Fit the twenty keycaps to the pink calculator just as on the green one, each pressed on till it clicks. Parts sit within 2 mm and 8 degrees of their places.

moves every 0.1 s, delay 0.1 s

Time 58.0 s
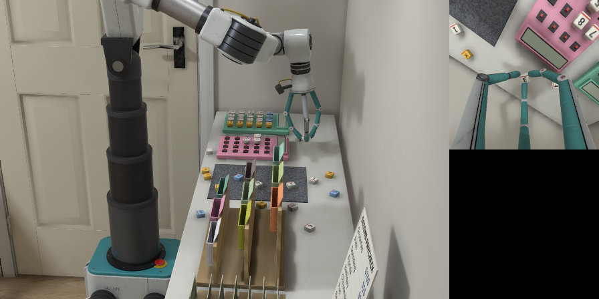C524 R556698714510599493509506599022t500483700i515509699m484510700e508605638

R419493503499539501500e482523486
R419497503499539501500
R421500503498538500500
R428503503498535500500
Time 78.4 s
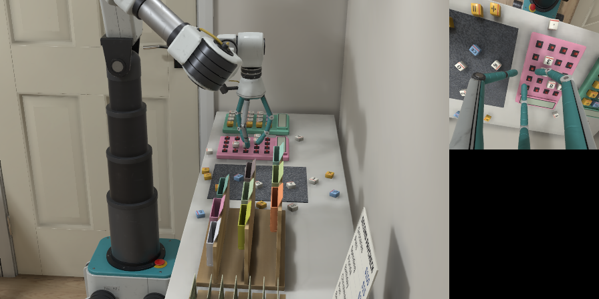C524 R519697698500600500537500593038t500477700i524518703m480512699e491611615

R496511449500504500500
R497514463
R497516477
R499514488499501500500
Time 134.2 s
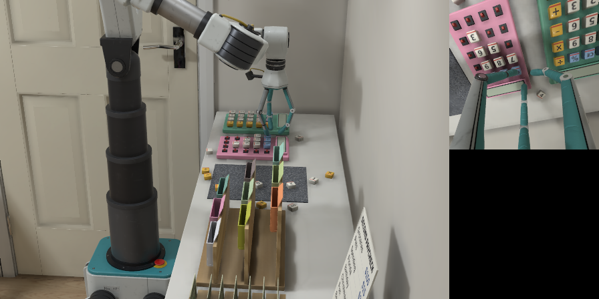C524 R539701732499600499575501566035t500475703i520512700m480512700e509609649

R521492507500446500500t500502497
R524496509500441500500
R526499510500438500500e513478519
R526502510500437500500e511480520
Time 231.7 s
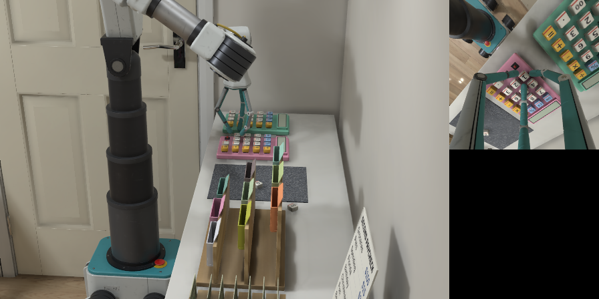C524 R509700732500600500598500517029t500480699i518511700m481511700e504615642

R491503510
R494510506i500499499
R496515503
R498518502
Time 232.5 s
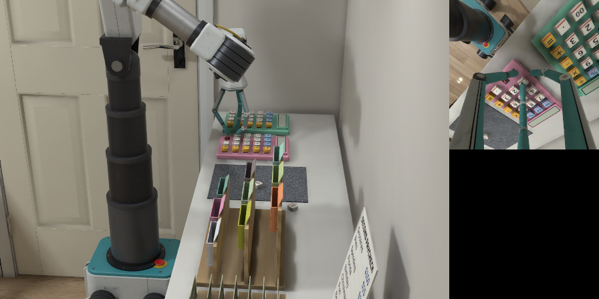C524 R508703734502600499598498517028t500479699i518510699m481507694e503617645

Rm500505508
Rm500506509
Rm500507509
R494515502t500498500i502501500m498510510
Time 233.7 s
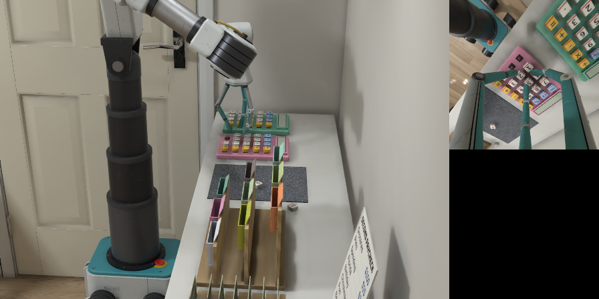C524 R511696723499600499599501512035t500477699i520511699m480517703e504612636

R528486425498510503500m500496497
R529489424498510503500e478473444
R529492424497511503500e477473448
R529494424497511502500e475475453
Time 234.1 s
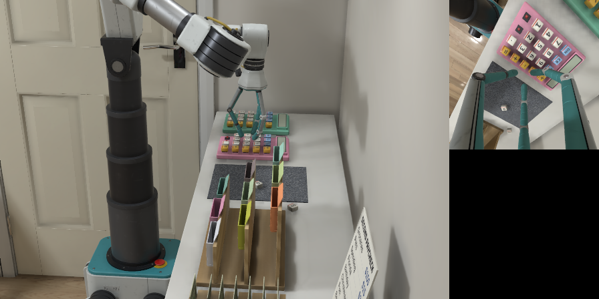C524 R521691696495600498600505499033t500477699i520511699m480511699e496602613

R529497424497512502500e474478458
R529500424497512502500e474479462
R528504424497513502500
R528507423497514502500
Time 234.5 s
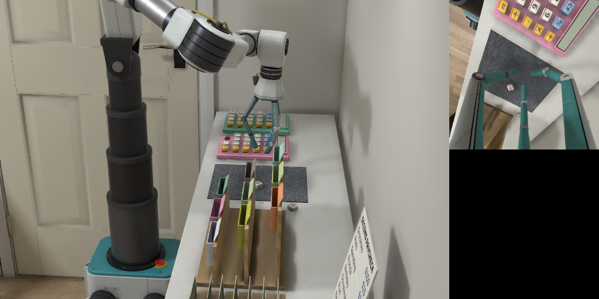C524 R529691675492600496599507488033t500477699i520511699m480511699e490597603

R527510424497516502500
R526512424496518501500
R523515424496522501500
R521516426495525500500e486496488
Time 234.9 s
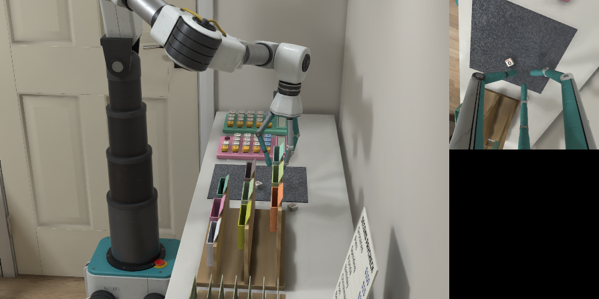C524 R537695651489599495595509470033t500477699i520511699m480511699e483593596

R517518433495526499500
R514518444495525499500
R509518459496519499500
R505517474497513499500
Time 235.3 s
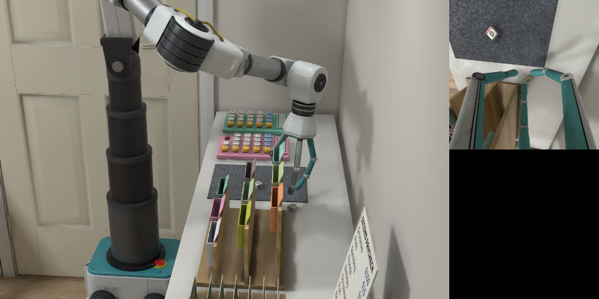C524 R543701628487599493582507443033t500477699i520511699m480511699e478593592

R502513487498507499500
R501509495
hold
hold
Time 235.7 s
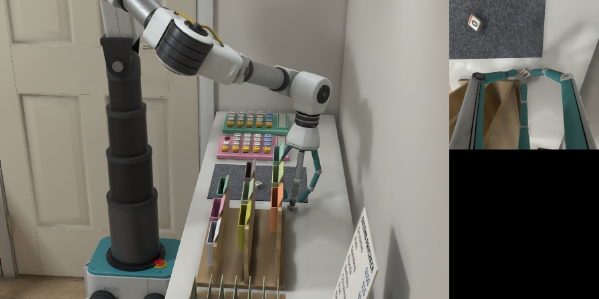C524 R544705625487599493578505438033t500477699i520511699m480511699e478595593

hold
hold
R499500502500501500500
R499503502500502500500
R500506502
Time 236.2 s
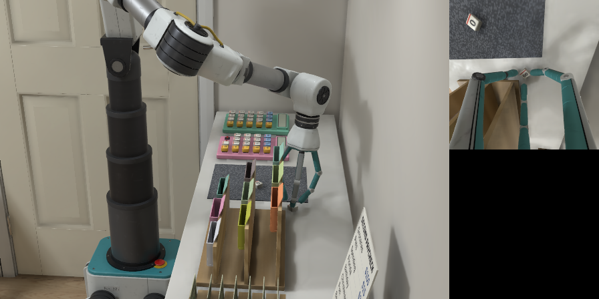C524 R544706625487599493578505438033t500477699i520511699m480511699e478595593

R500508502
R500508501
R499508501
hold
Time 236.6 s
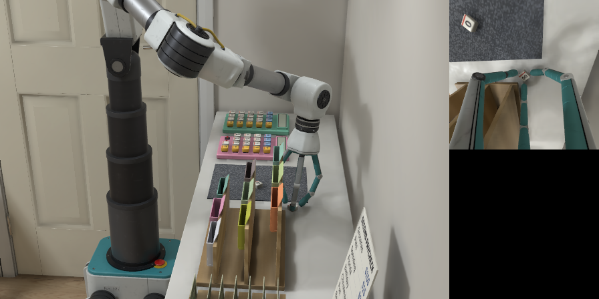C524 R544709625487599493577505437033t500477699i520511699m480511699e479597594

R499503501
R499501501
hold
Ri501501501
Ri501501501
hold
Ri501501501
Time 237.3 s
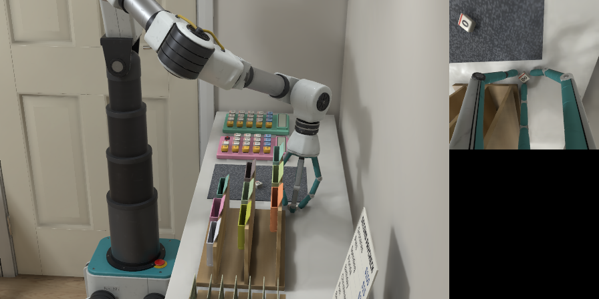C524 R544710625488599493577505437033t500477699i520511699m480511699e479597594

Rt500502500i499500501m502499500
Rt500505500i497498500m504498500
Ri496498500
Rt500505500i496498500m504498500
Rt500505500i497498500m504498500
Rt500499500i497498500m500499500
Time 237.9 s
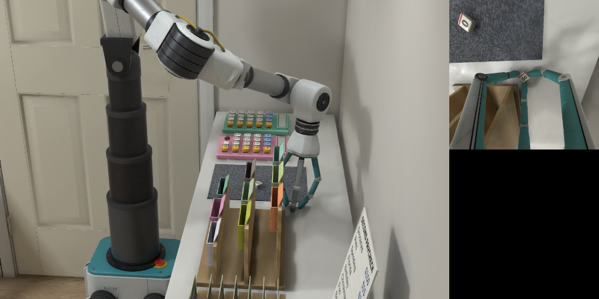C524 R544710625488599493577505437024t500482699i516509699m484510699e479597594

Rt500502499i499499500m502498499
Rt500503499i498499500m503497499
Rm504498499
R499497501
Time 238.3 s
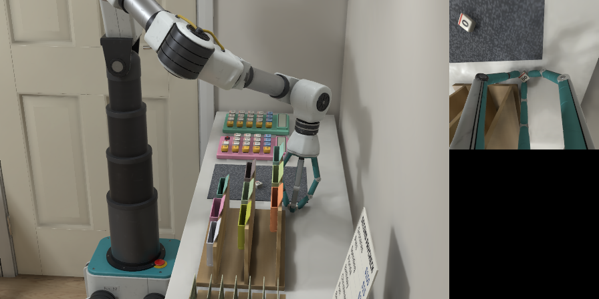C524 R544710625487599493577505437022t500483699i515509699m484509700e479597594

R499494502i498499499
R498488506500498500500
R496482512500495500500
R491479525501488500500e502491497
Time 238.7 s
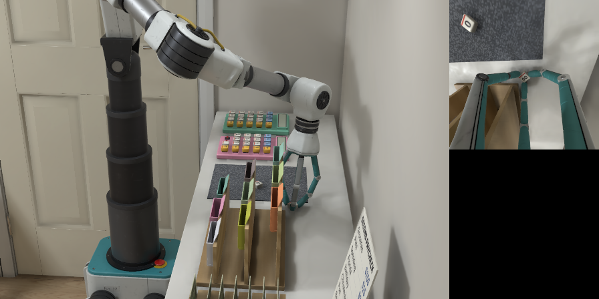C524 R544708626487599493578505438022t500483699i515509699m484510700e479597594

R486478539501481501500
R480480553502475502500
R476482564502473502500
R473484569502473501500
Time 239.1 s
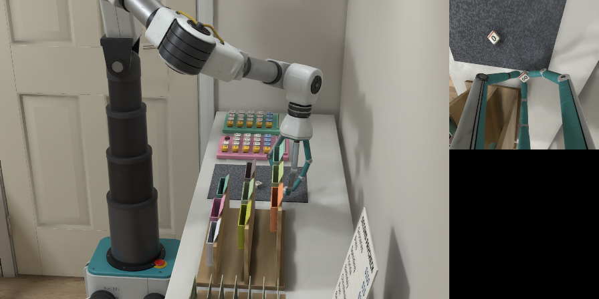C524 R539701640488599491590507458022t500483699i515509699m484510700e480594594

R471485572501475501500e516505515
R468487573501478500500e519505518
R467488574500481500500
R466490574500484500500
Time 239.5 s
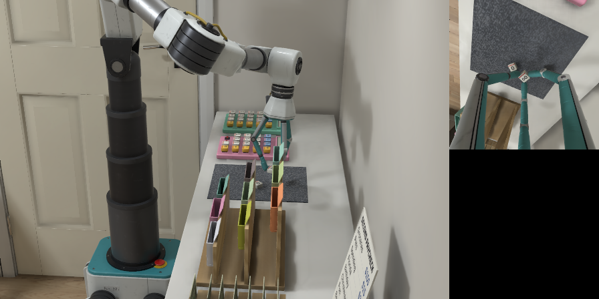C524 R531698659490599490598508480022t500483699i515509699m484510700e484596598

R465492573500486500500
R465495573500487500500
R464496573500487499500e524518540
R464498573500488499500e525518545
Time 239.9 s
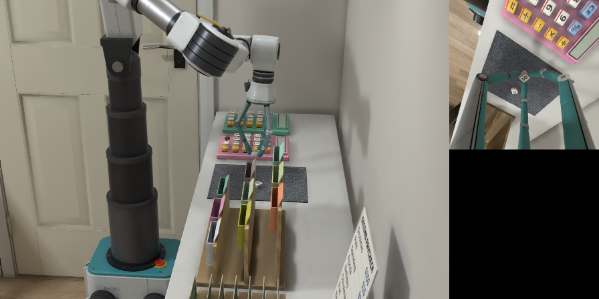C524 R520696685493599488600507497022t500483699i515509699m484510700e494602611

R464499573500489499500
R465501572500489499500
R465503570500490499500
R468505563500491499500
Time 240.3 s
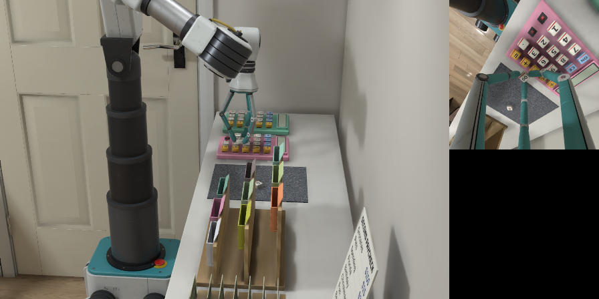C524 R511696705495599487599506508022t500483699i515509699m484510700e500607623

R473506554500492499500
R479508540500494499500
R486510527e504508526
R492510516e502505515
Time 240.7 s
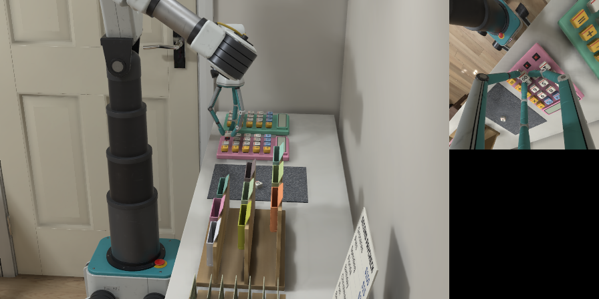C524 R503698721497599486599505516022t500483699i515509699m484510700e504613639

R496508508500499500500e500503507
R498505503e499502502
R499503501
hold
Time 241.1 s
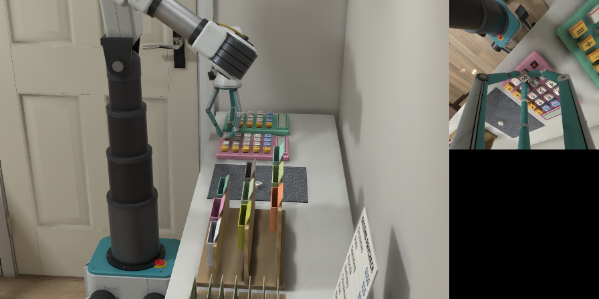C524 R502701723497599486598505517022t500483699i515509699m484510700e504615643

hold
hold
R499499501
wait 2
R499500501
R500502500
R500504500
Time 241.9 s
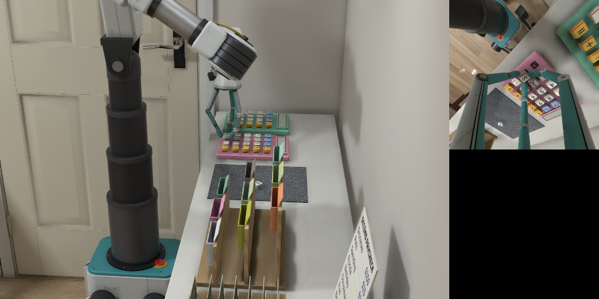C524 R502701723497599486598505517022t500483699i515509699m484510700e504615643

R500505500
R499505501
R499504501
R499504501
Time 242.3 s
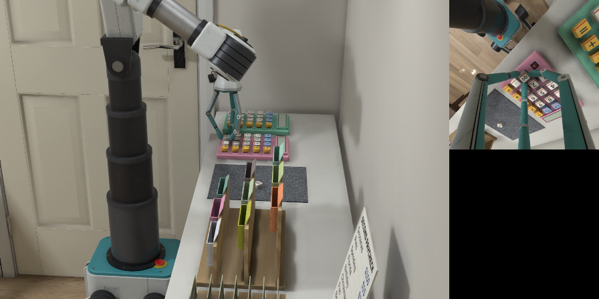C524 R502703723497599486598505517022t500483699i515509699m484510700e504615643

R499503501
R499503501
R499502501
hold
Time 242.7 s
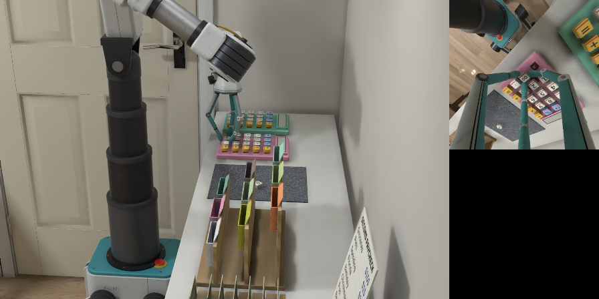C524 R502704723497599486598505517022t500483699i515509699m484510700e503616643

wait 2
Rt500501500i499500500m502498500
Rt500499500i500500501m500500501
Ri501500500m499501500
Rt500498500i502501500m499501500
Rt500498500m498501499
Rt500498500i502501500m497501500
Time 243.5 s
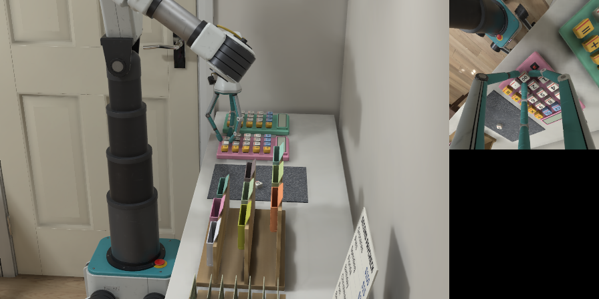C524 R502704723497599486598505517024t500482699i516509699m484510700e503616643

Rm497502500
hold
R500497501m496502501
R500493501i499500500
R499489501m495502501
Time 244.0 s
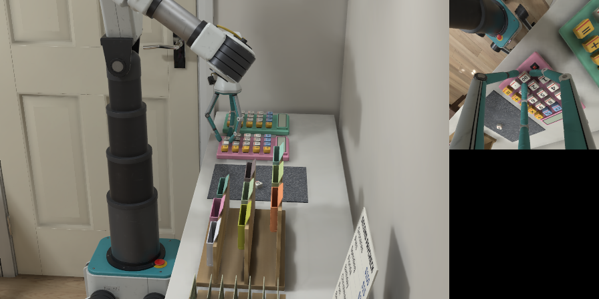C524 R502704723497599486598505517028t500480700i518510699m483511699e503616643

R498487502501500499500m496502500
R494488505505500499500t500499500i501500500m501500500
R490491509509500498500m502499500
R488496510511500498500
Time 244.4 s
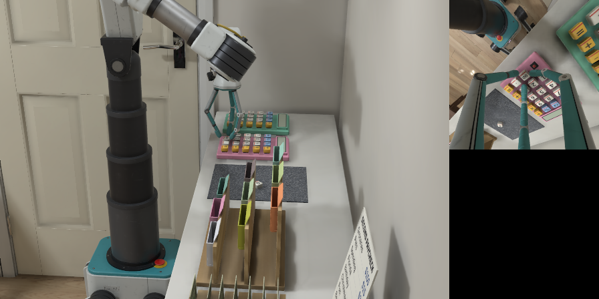C524 R501701724498599489598504518030t500479700i518510699m479512700e504615643

R489500509510500498500m501499500
R492506507507500499500
R495513505
R498517503502500499500
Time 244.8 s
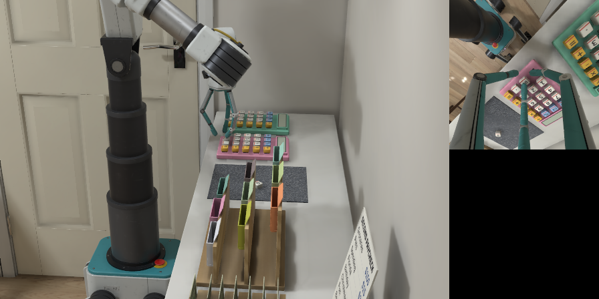C524 R498701727500600499598500518030t500479700i518510699m481511700e501617638

R499520501
R498521501e496505498
R496519501e496504498
Rm500504506
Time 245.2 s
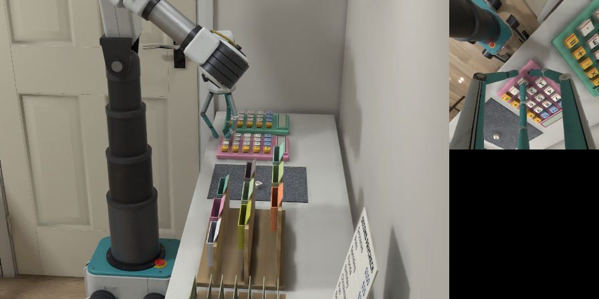C524 R499703727503600499598498518028t500479700i518510699m481507694e500619638

Rm500506508
Rm500507509
Rm499507510
Rm499508510
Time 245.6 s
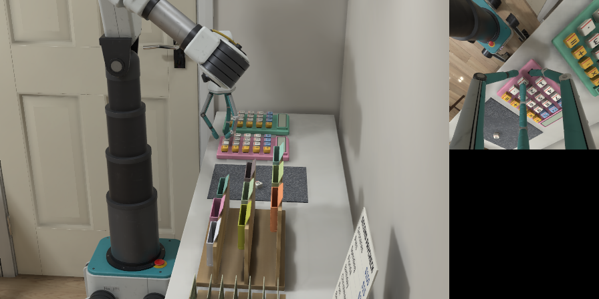C524 R499703727503600498598497518028t500479700i518510699m482507694e500618639

R495512502t500498500i502501500m497510510
R495503502m496511510
R497493497502501504500m497511509
R501484489502504503500m498511507
